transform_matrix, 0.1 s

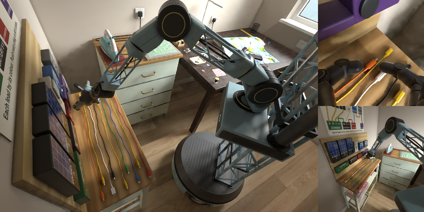R 971 245 774, 76 -2 -65, 9 -99 13, 30, tips 0 -28 158, 30 125 157, 0 26 160, -30 125 157. Base. Camera 335 702 1519, 18 -64 -75, -92 -37 10
matrix: 0.642 0.089 0.762 0.971 0.157 -0.987 -0.017 0.245 0.751 0.131 -0.648 0.774; gripper: 0.030; thumb: 0.000 -0.028 0.158; index: 0.030 0.125 0.157; middle: 0.000 0.026 0.160; ring: -0.030 0.125 0.157
base: 0.000 0.000 0.000

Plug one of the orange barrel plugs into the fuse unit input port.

matrix: 0.641 0.089 0.763 0.980 0.157 -0.988 -0.017 0.246 0.752 0.130 -0.647 0.761; thumb: 0.000 -0.028 0.159; ring: -0.030 0.124 0.157
